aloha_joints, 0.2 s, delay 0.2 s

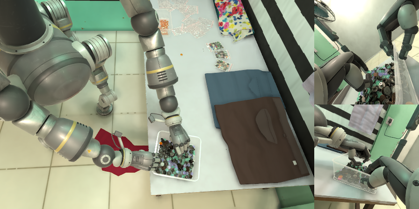R joints 57 -3 -28 49 -65 22 78, 640 93 355, 15 55 -82, 79 43 43, 0, tips 13 31 104, 18 43 105, 4 44 105, -11 45 103, -23 51 91. L joints 59 23 -42 53 16 26 11, 696 158 357, 52 -26 -81, -72 37 -58, 2, tips 14 -27 91, 16 -47 91, 5 -38 54, -8 -36 48, -18 -35 44. Torso joints 15. Camera 795 -105 1150, -34 39 -86, 69 72 5
[1.036, 0.405, -0.734, 0.919, 0.280, 0.462, 0.197, 0.03, 0.014, -0.027, 0.091, 0.016, -0.047, 0.091, 0.005, -0.038, 0.054, -0.008, -0.036, 0.048, -0.018, -0.035, 0.044, 1.000, -0.050, -0.483, 0.858, -1.129, 0.385, 1.362, 0.00, 0.013, 0.031, 0.104, 0.018, 0.043, 0.105, 0.004, 0.044, 0.105, -0.011, 0.045, 0.103, -0.023, 0.051, 0.091, 0.015]

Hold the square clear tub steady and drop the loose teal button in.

[1.035, 0.405, -0.734, 0.919, 0.280, 0.461, 0.197, 0.10, 0.014, -0.023, 0.091, 0.015, -0.053, 0.091, 0.005, -0.037, 0.058, -0.008, -0.035, 0.051, -0.018, -0.034, 0.047, 0.998, -0.050, -0.483, 0.860, -1.129, 0.384, 1.362, 0.00, 0.014, 0.042, 0.100, 0.017, 0.038, 0.102, 0.003, 0.041, 0.104, -0.010, 0.041, 0.101, -0.023, 0.051, 0.092, 0.015]
